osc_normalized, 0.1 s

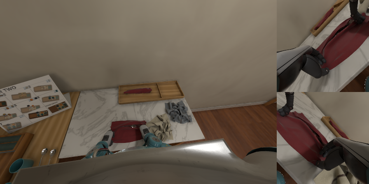R 253 -64 855, 2 1 -100, 99 13 2, 25, tips 15 27 125, 21 67 126, 4 67 125. L 244 155 854, 2 -1 -100, -100 9 -2, 21, tips 16 -32 123, 21 -66 125, 4 -69 124. Base. Camera 94 -9 1563, 60 -8 -79, -13 -99 0

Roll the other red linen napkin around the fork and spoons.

[0.000, 0.000, 0.000, 0.000, 0.000, 0.000, 0.43, 0.000, 0.000, 0.000, 0.000, 0.000, 0.000, 0.000, 0.000, 0.000, 0.000, 0.000, 0.000, 0.000, 0.000, 0.000, 0.31, -0.003, 0.014, 0.002, 0.000, -0.007, 0.001, 0.000, 0.000, 0.000, 0.000, 0.000, 0.000]
